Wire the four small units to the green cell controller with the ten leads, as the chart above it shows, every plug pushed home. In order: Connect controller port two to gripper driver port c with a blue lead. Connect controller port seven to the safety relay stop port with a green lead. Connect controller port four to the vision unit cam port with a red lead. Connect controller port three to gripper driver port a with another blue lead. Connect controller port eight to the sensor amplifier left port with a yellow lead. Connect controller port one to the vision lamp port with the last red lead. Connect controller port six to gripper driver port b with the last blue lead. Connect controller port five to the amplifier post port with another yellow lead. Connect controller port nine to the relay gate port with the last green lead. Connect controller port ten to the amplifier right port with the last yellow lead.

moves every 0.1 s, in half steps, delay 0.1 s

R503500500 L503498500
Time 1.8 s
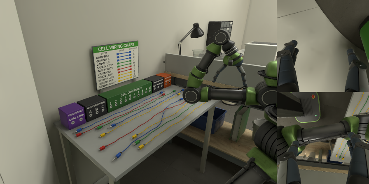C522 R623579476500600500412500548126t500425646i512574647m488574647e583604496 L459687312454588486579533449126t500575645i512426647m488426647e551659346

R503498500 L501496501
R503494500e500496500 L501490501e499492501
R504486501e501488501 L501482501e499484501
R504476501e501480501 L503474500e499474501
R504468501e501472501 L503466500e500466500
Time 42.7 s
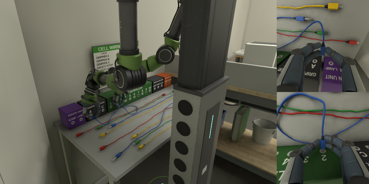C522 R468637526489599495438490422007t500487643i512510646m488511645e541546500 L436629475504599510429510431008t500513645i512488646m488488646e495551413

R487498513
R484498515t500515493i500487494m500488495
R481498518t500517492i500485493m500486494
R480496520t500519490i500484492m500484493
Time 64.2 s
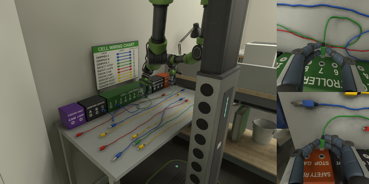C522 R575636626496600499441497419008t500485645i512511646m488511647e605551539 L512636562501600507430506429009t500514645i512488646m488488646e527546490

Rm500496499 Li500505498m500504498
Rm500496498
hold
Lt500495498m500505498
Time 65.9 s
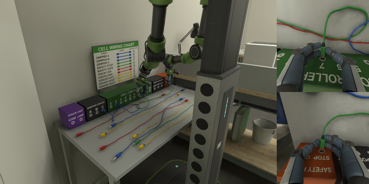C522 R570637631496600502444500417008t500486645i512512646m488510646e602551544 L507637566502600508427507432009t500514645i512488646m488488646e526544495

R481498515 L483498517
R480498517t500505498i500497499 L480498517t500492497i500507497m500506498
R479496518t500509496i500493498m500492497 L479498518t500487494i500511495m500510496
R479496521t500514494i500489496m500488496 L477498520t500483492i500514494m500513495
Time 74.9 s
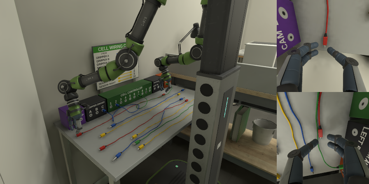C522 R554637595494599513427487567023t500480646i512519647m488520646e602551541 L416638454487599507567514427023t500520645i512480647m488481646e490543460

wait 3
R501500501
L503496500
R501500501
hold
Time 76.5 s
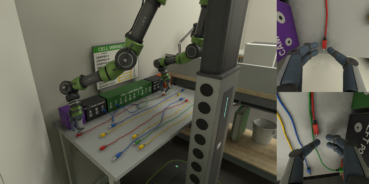C522 R555642601498600509427493568013t500485644i512515646m488517645e596550548 L418639456489599504567511427023t500520645i512480647m488481646e489543461

R516516485t500495501i500504501m500502501 L508510506497498497500
R517508478t500495501m500502501 L507512504
R507502473 L507512504497500497500
R493500470 L506512503
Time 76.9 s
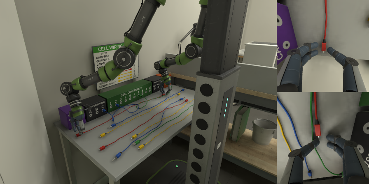C522 R557645600498600509427493568018t500482645i512518646m488517646e597550548 L419641457491600502568508427023t500520645i512480647m488481646e487542462

R482500470 L504512501
R476500470t500498501 L503514500
R475500471 L503514500
R476502473t500498501 L503512500
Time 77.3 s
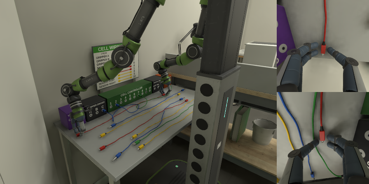C522 R555645595499600509427493568020t500481645i512519646m488518646e598550546 L419644457491600501568507427023t500520645i512480647m488481646e485541463

R483502480 L503508500
hold
Lt500501501
hold
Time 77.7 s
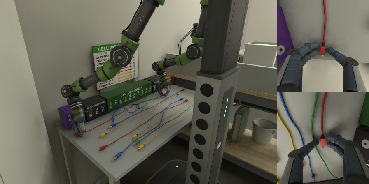C522 R552645592499600509427493568020t500481645i512519646m488518646e597550546 L420645457491600501568507427022t500520645i512480647m488481646e483540463

Rt500498501
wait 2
R500504500500502500500 L501508501
R500506500500504500500t500503500i500496500m500496500 L501510501t500497501i500504500m500503500
R500508500t500505500i500495500m500495500 L501512501501502501500t500496500i500505500m500504500
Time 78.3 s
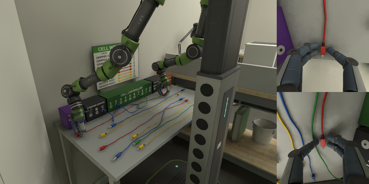C522 R552645592499600508427493568020t500481646i512519646m488518646e597550546 L419645457492600501568506427022t500520645i512480647m488481646e483539463

Rt500505500 Li500505500
Rt500505500i500496500m500496500 Lt500495500i500505500m500504500
Rt500504499i500496499m500496499 Li500504500m500504500
Rt500510496i500492497m500492497 Li500503500m500504500
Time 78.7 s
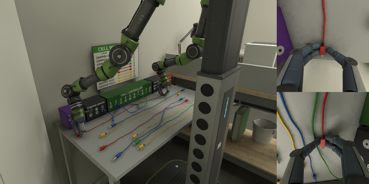C522 R552645591499600508428494570011t500485645i512514647m488513647e596550547 L420645457492600501568506427015t500517645i512485647m488485646e482539463

Rt500513495i500489496m500489496 Lt500499501i500501500m500500501
Rt500511495i500491496m500491496 Lt500496498i500505498m500503498
Rt500510496i500491497 Lt500490496i500509496m500508496
Ri500492497m500492497 Lt500486494i500511495m500511495
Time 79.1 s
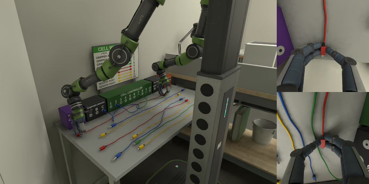C522 R552645591499600508429494570007t500487644i512512646m488511646e596550547 L420645457492600501567506426011t500515645i512487647m488487647e482539463

Li500511496
Lt500486494i500512495m500511495
Lt500485494i500513495m500512495
hold
hold
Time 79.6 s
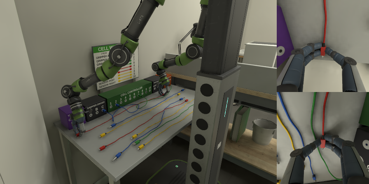C522 R552645592499600508429494570007t500488644i512512646m488512646e596550547 L419645457492600501567507426007t500513643i512489645m488489645e482539463

hold
L503506500
R497498500 L503500500
R497492500 L504494501
R497486497 L506488503
R500480497t500506498i500494498m500494498 L506484503
R501480496 L507478501t500491497i500510496m500508497
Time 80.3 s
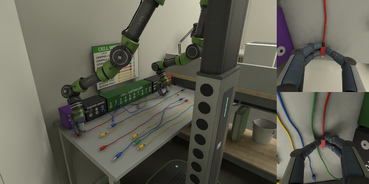C522 R551645592499600508429493570007t500488644i512512646m488512646e597551546 L419645457491600502567507426007t500513643i512489646m488488645e484540463

R501480496 L507478501t500492498i500509497m500507498
R500480497 L507478501t500492497
R500482497 L503480503i500508497m500506498
R500486500 L504486501t500492497
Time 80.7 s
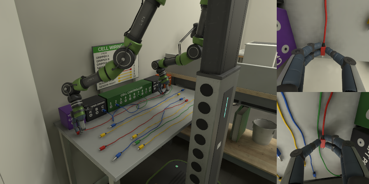C522 R551641591499600509429493570008t500487644i512512646m488512646e598551545 L420642458491600502567507426008t500513644i512489646m488488646e488542463

Lt500493497i500507497
Lm500505498
Lt500494498
hold
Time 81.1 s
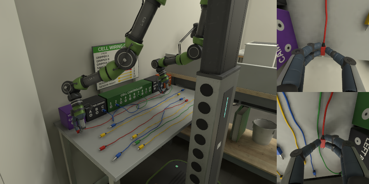C522 R551640591499600509429493570008t500487644i512512646m488512646e598551544 L420640458491600502567507426008t500514644i512488646m488488646e489543463

hold
R497484494503490503500 L504482504501508501500
R494468489504480507500 L510468507501516501500
R492462486506474509500 L514462511500522500500
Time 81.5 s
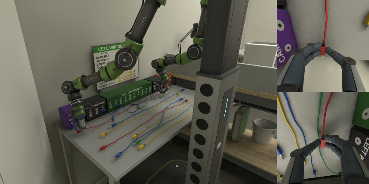C522 R551639591499600509428493569008t500487644i512512646m488512646e599551544 L420640458491600502567507426008t500514644i512489646m488488646e490543463

R490466484506472509500 L515464510500524500500
R490472484507472507500 L514470511500524500500
R486476483507472507500t500506498i500495498m500495498 L513472513500524500500
R478482477504466504500 L515480516501530499500
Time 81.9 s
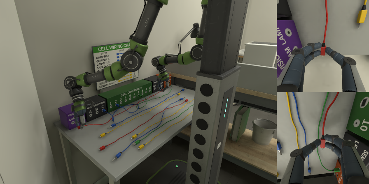C522 R549634589493599511419488558008t500487644i512512646m488512646e603551540 L422634460491600503557508418008t500514644i512489646m488488646e497546463

R469488471501458501500 L518486519501536499500
R462492467499452499500 L522492523501542499500
R461496463497448497500 L522494523501546501500
R461496463499448496500 L524496524501546501500
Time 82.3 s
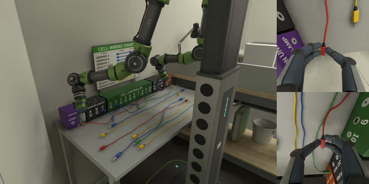C522 R544631585489599511409486539008t500487644i512512646m488512646e604551539 L424632463493600505542508409008t500514644i512489646m488488646e502547463

R459498461497448494500 L524496524501548501500
R459496461497450494500 L524496524500546500500
R459496461497450494500 L522496526500546500500
R459496461499450496500 L522496526501546501500
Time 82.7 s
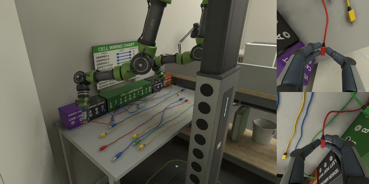C522 R538631579490599507401489512008t500487644i512512646m488512646e601551540 L428631467494600508517508402008t500514644i512489646m488488646e509549463

R459498461497450497500 L522498526503546500500
R459498461499450499500 L524498524503546500500
R461496463499450501500 L522496523501546501500
R461496463499448501500 L522496523501546501500
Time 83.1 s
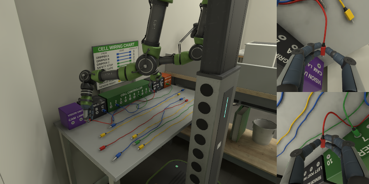C522 R531631573491600503402491485008t500487644i512512646m488512646e597551541 L431631471497599510492509401008t500514644i512489646m488488646e515550462

R461496463500448503500 L524496524501548501500
R459496461500448503500 L522496526501548501500
R459496461500448503500 L524496524500546500500
R459496461499448501500 L522496526500546500500
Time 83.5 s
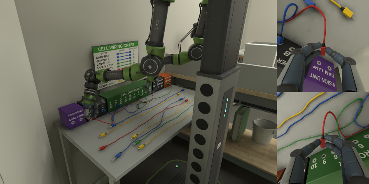C522 R524630567490599500410490458008t500487644i512512646m488512646e595551540 L434631475499599511467510406008t500514644i512489646m488488646e521551461

R459496461499448501500 L522496526501546499500
R461498463499450501500 L521496524503544500500
R462498464500452503500 L520496523503542500500
R468498470500460503500 L518496519501536501500
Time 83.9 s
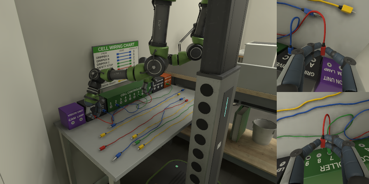C522 R517630560490599496425490434008t500487644i512512646m488512646e593550540 L438630479502599511444510418008t500514644i512489646m488488646e525551460

R475496477501468501500 L514496514501528501500
R486498486501480501500 L511498509501518501500
hold
hold
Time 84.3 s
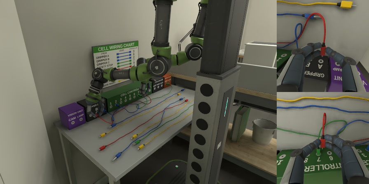C522 R512629556490599495440490421008t500487644i512512646m488512646e591550539 L440630481504599511431510428008t500514644i512489646m488488646e529551459

hold
Lt500492497
hold
B500502500
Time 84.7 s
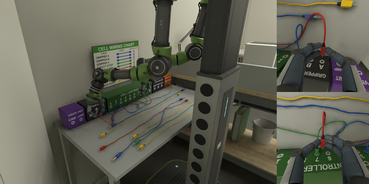C522 R512630556490599495441490420008t500487644i512512646m488512646e591550539 L440630482504599511430511430008t500514644i512489646m488488646e529551459

B499511500
R501498499 B499526501
B498540501
B498548501
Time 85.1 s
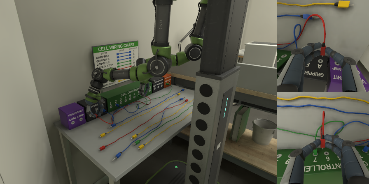C522 R510630554489599494441489420008t500487644i512512646m488512646e588550535 L438629479503599511430510429008t500514644i512489646m488488646e526551455

B498550501
B498547501
B498537501
L508494506497500500500 B499522501
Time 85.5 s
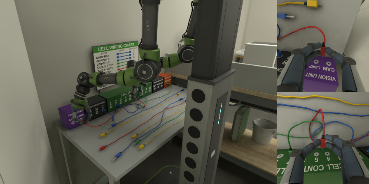C522 R495629537490599495441490420008t500487644i512512646m488512646e575550521 L423631462504599512430511429008t500514644i512488646m488488646e513551441

hold
hold
hold
hold
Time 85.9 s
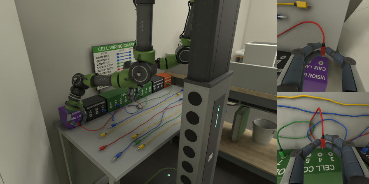C522 R492630533490599495442490420008t500487644i512512646m488512646e571550517 L421630459504599511430510429008t500514644i512488646m488488646e510551436

hold
L496502493
hold
hold
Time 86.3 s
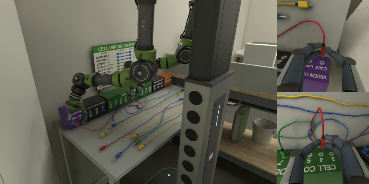C522 R492630533490599495442489420008t500487644i512512646m488512646e571550517 L420630459504599510430510429008t500514644i512488646m488488646e509551437

hold
hold
hold
hold
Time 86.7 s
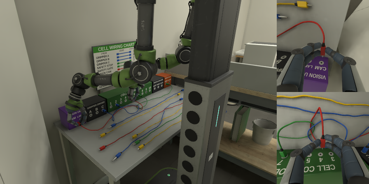C522 R492630533490599494442489420008t500487644i512512646m488512646e571550517 L420630459504599510430510429008t500514644i512488646m488488646e509551436

hold
R497508503 L496508504
R494518508 L493516510
R491526514 L490524515
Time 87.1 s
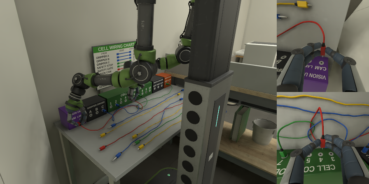C522 R492630533490599495442490420008t500487644i512512646m488512646e571550517 L420630459504599511430510429008t500514644i512488646m488488646e509551437

R488528517 L488526517500502500500
R487528515 L486526517
R488526514500500500500 L487524515
R494520508 L491518511
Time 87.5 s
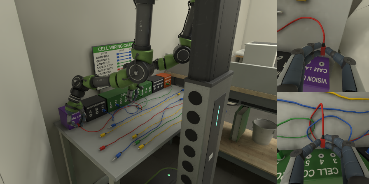C522 R490634536490599494442489420008t500487644i512512646m488512646e567549517 L418634461504599511430510429008t500514644i512488646m488488646e505551438

hold
hold
hold
hold
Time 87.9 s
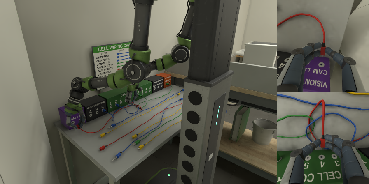C522 R489637537490599494441490420008t500487644i512512646m488512646e565549518 L417637463504599511430510430008t500514644i512488646m488488646e503551439

R496500507500502500500 L497500506
R488500514 L490500513
R483500520 L484500518
R481502521501502501500 L481498521
R481502521501502501500 L480498522
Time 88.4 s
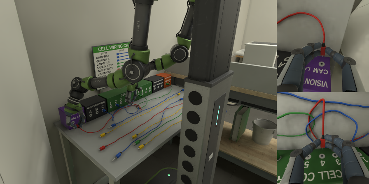C522 R488637539490599494441490420008t500487644i512512646m488512646e563548518 L415637464504599511430510430008t500514644i512488646m488488646e501551440

R484502521 L481500521
R483500520501502501500 L483498520
R484498518 L484498518
R486498517 L486498517m500504499
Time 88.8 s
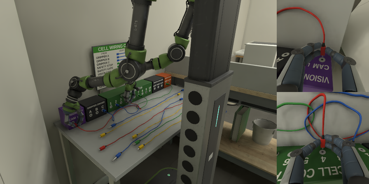C522 R484637542490599495440490421008t500487644i512512646m488512646e559547520 L412637468504599510430510430008t500514644i512488646m488488646e497550442

R486498517 L484498515
R486498517 L484498515
R484500518t500509497i500493498m500493498 L484498518t500490496i500509497m500506498
R481500521t500514494i500488496m500489496 L481498521t500485493i500514495m500511496
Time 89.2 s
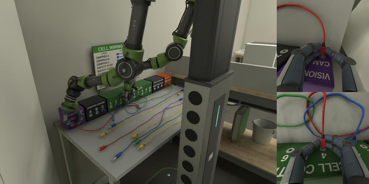C522 R482637544490599495440490421008t500487644i512513646m488512646e556546521 L410637470505599510430511430008t500513644i512488646m488488646e493550443

R477498522t500518491i500483493m500485494 L481498521t500481490i500517492m500515494
R478498521m500484493 Lt500480490i500518492
Rt500515492 Lm500515494
Rt500515493i500484493m500485494 Lt500481491
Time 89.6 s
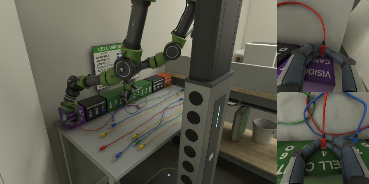C522 R481637545490599495440490421007t500489643i512514647m488512646e553545521 L408637471505599510430511430007t500512643i512488646m488488646e491549445

hold
hold
R494500506501500501500t500508497i500491497m500492497 L494498506t500490496i500510496m500508497
R501498499500500500500t500499500i500499500m500499500 L501498499500500500500t500499500i500501500m500500501
R503500497t500498500i500501500m500501500 L503498497t500501500i500499500m500498500
